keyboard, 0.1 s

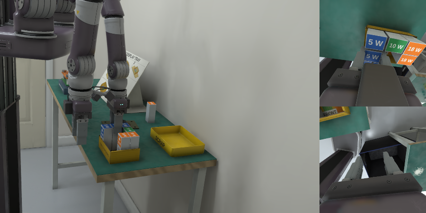R -204 422 934, 0 100 1, 42 1 -91, 56. L -119 480 1172, 2 100 -1, 42 -1 -91, 41. Base. Camera 1367, 3 31 95, 99 -10 0

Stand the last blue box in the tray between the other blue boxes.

R> a8 s7 L> x2
